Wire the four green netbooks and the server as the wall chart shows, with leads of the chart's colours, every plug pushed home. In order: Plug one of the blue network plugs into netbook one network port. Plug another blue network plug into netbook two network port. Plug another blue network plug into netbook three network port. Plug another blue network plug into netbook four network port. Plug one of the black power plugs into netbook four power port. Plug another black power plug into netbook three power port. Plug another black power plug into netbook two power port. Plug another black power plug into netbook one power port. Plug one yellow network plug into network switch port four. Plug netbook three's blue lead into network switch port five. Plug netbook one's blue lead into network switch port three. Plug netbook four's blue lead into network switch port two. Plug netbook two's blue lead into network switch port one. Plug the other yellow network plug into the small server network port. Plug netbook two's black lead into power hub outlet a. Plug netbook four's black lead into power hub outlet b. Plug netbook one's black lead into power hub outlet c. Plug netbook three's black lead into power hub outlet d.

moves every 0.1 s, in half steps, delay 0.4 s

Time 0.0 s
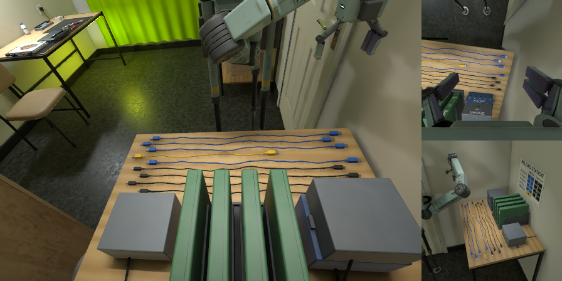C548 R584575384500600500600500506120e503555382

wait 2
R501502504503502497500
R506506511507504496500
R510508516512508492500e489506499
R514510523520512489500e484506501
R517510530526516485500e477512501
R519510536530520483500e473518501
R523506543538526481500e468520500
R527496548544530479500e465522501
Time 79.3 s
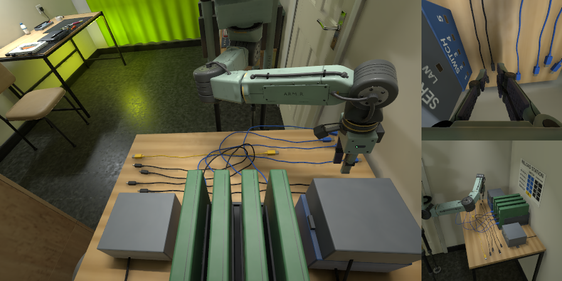C548 R581622327515599498518500598021e496581374

hold
hold
hold
R500516500500498500500
R499534498500496500500
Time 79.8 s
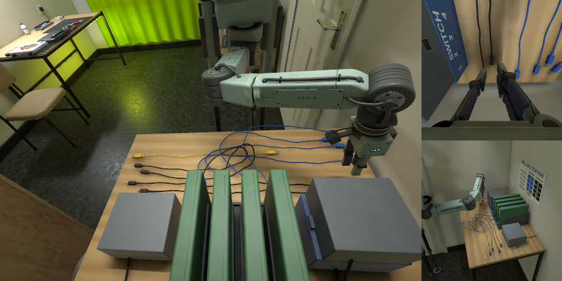C548 R586624326515599499509500600021e500582372

R499554498502496499500
R500564500501494497500e489530499
R500566500
R498560501
R500542500500498500500
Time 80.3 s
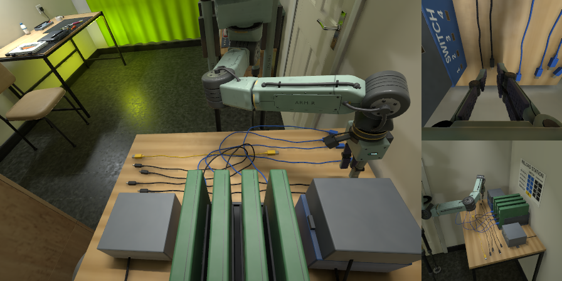C548 R585629326515599499507500600021e500584372

R500528500
R500516500
R500510500
R500506500
hold
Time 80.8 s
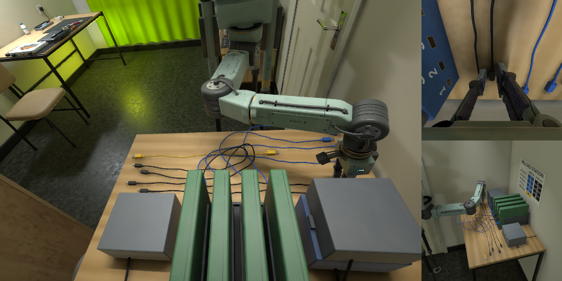C548 R585643326516599500504500600021e498592372

hold
R500500500500500500479
hold
hold
hold
hold
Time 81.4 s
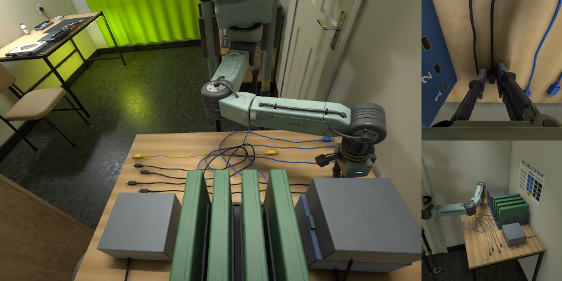C548 R585645326516599500504499600021e498594371

hold
hold
hold
R500496500
R500482500
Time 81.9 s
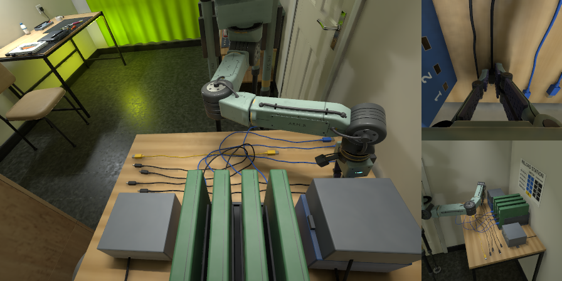C548 R585645326516599500504499600012e498594371

R498462501500502500500
R492428503500508500500e496458506
R487406506500518500500e494442508
R483414512500534500500
R478444516501548502500
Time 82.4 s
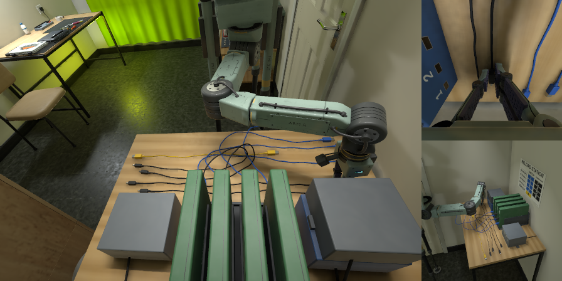C548 R585644326516599500504500600012e498593372

R476462517500554500500
R477472518500554500500e474470517
R477474518502554499500e477466518
R474474517502556499500
R465476516502556499500
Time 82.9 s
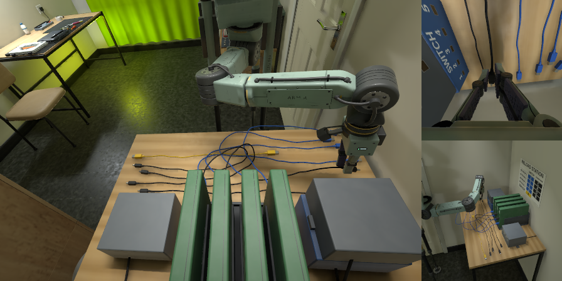C548 R582625328516599495527500596012e495582374

R455480515501554502500
R426484512501554502500e447474537
R399490509500554500500e430480549
R379496505502550499500e419490559
R370502502502546499500e419494566
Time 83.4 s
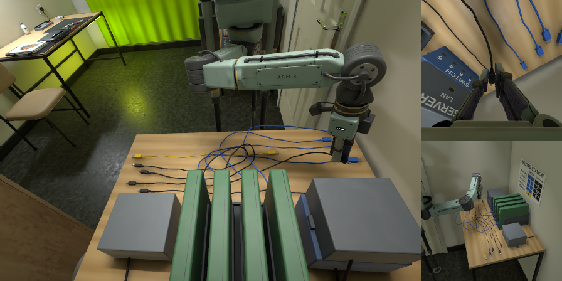C548 R575618333512599489570500571012e488574379

R367502501503542501500
R367502501501542502500
R367506494501544502500e440502565
R377508487501540502500e453500556
R410510471501528502500e476504529
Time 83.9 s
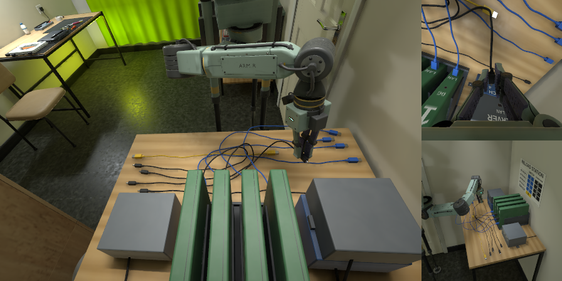C548 R548615335506599484595499532012e469570393

R448514458500516500500e498506501
R480512460e508506487
R494508470
R500504481
R501504489
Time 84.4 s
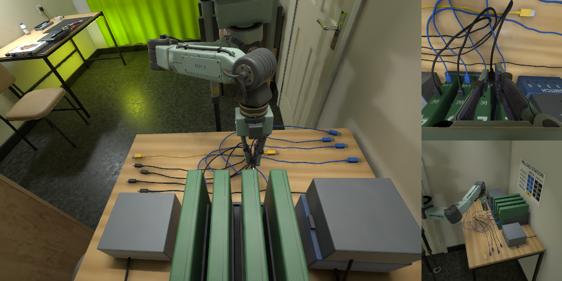C548 R517617333500599484600499497012e455572407

R501502496
hold
hold
R501500497
R499500492
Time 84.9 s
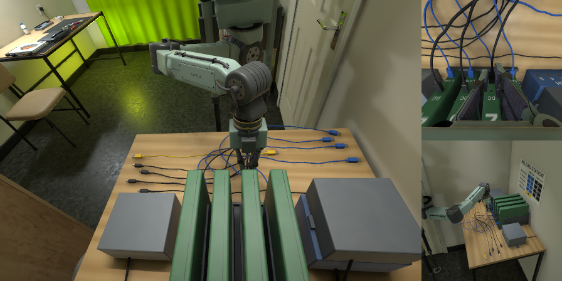C548 R514619326500599484600499495012e457573404

R499500490
R498500488
R500500487
R500500487
R501500489
R499500492
